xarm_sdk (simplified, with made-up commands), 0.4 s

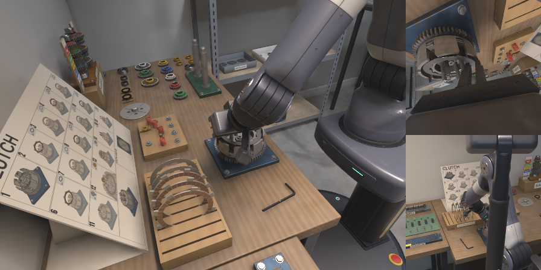R 466 -82 966, 9 -65 -75, 99 1 12, 12. Base. Camera 635 364 1344, -20 -76 -63, -95 31 -8
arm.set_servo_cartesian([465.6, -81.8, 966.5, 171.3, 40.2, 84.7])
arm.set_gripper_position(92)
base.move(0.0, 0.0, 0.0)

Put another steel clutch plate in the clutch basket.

arm.set_servo_cartesian([467.3, -81.3, 963.6, 171.6, 40.4, 84.9])
arm.set_gripper_position(0)
base.move(0.0, 0.1, 0.0)
